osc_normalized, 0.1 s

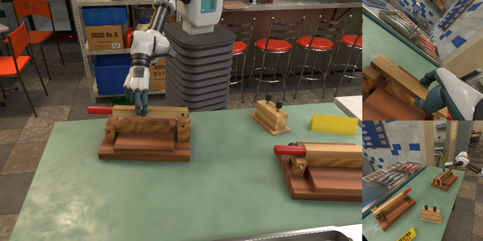R 601 -527 970, 13 -10 -99, 89 -43 16, 24, tips 16 26 124, 24 65 126, 7 65 125, -10 43 56, -22 42 51. Base. Camera 1381 -745 1479, -75 34 -57, 41 91 0

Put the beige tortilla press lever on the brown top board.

[0.008, -0.004, -0.018, 0.019, 0.039, -0.002, 0.80, 0.000, 0.000, 0.000, 0.000, 0.000, 0.000, 0.000, 0.000, 0.000, 0.000, 0.000, 0.000, 0.000, 0.000, 0.000, 0.000, 0.000, 0.000]
